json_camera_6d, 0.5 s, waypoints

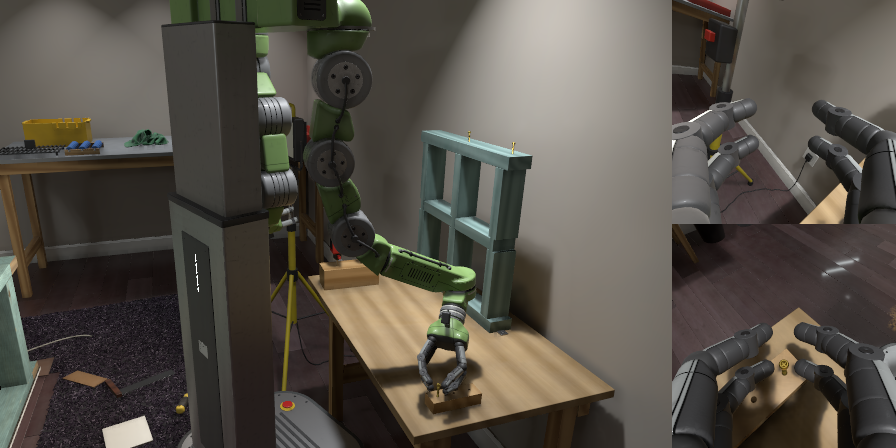R 221 347 1121, -30 80 -52, -93 -12 36, 17, tips 19 -17 147, 18 17 147, -18 17 147, -18 -17 147. L -176 -27 1770, 42 -22 88, 87 -19 -46, 46, tips 18 31 147, 18 -31 146, -18 -31 146, -18 31 147. Base. Camera 743, 1 -95 -31
{"right": {"position": [0.221, 0.347, 1.121], "rotation": [-0.222, -0.588, -0.778, -0.927, -0.121, 0.355], "gripper": 0.017, "thumb": [0.019, -0.017, 0.147], "index": [0.018, 0.017, 0.147], "middle": [-0.018, 0.017, 0.147], "ring": [-0.018, -0.017, 0.147]}, "left": {"position": [-0.176, -0.027, 1.770], "rotation": [-0.267, -0.957, -0.116, 0.866, -0.185, -0.465], "gripper": 0.046, "thumb": [0.018, 0.031, 0.147], "index": [0.018, -0.031, 0.146], "middle": [-0.018, -0.031, 0.146], "ring": [-0.018, 0.031, 0.147]}, "base": [0.000, 0.000, 0.000]}

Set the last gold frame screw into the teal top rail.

{"right": {"position": [0.221, 0.347, 1.121], "rotation": [-0.222, -0.586, -0.779, -0.927, -0.121, 0.355], "gripper": 0.000, "thumb": [0.019, -0.006, 0.147], "index": [0.018, 0.007, 0.147], "middle": [-0.018, 0.009, 0.147], "ring": [-0.018, -0.009, 0.147]}, "left": {"position": [-0.176, -0.027, 1.769], "rotation": [-0.267, -0.957, -0.116, 0.866, -0.185, -0.465], "gripper": 0.046, "thumb": [0.018, 0.031, 0.147], "index": [0.018, -0.031, 0.146], "middle": [-0.018, -0.031, 0.146], "ring": [-0.018, 0.031, 0.147]}, "base": [0.000, 0.000, 0.000]}
